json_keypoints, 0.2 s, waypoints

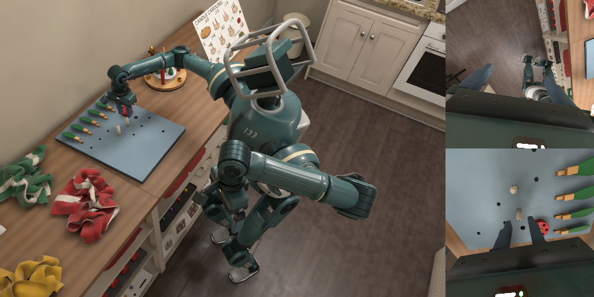R 425 -445 106, 0 0 -100, 64 -77 0, 34. L 333 303 449, 0 0 -100, 0 -100 0, 110. Base. Camera 581 668 1232, -32 -54 -78, -90 43 8
{"right": {"points": [424.7, -445.0, 225.5, 407.8, -424.6, 105.4, 442.1, -465.9, 105.6]}, "left": {"points": [333.1, 303.1, 568.6, 333.1, 238.2, 448.6, 333.1, 368.2, 448.6]}, "base": [0.0, 0.0, 0.000]}

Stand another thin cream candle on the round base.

{"right": {"points": [424.5, -445.3, 223.5, 407.7, -424.7, 103.4, 442.2, -465.8, 103.6]}, "left": {"points": [333.3, 303.2, 568.4, 333.3, 238.3, 448.4, 333.2, 368.3, 448.4]}, "base": [-0.1, 0.0, 0.000]}
